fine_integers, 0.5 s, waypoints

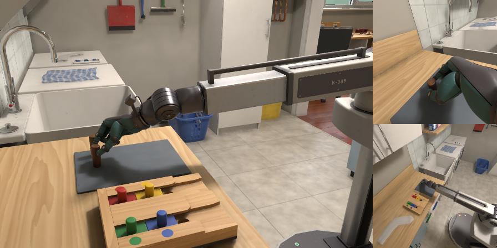R 929 -29 940, 66 33 -68, 45 -90 0, 10, tips 15 26 122, 15 67 123, 6 36 87, -9 32 78, -18 32 70. Base. Camera 874 807 1339, -21 -90 -38, -97 23 0
92913,-2885,93979,-26506,-6222,-11544,1024,1483,2633,12240,1507,6679,12278,635,3635,8686,-867,3178,7841,-1785,3191,7012,0,0,0

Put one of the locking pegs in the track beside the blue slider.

92918,-2879,93976,-26506,-6223,-11543,0,1592,3880,11853,1658,5631,12066,634,3487,8389,-867,3078,7541,-1735,3141,6812,-6,3,0
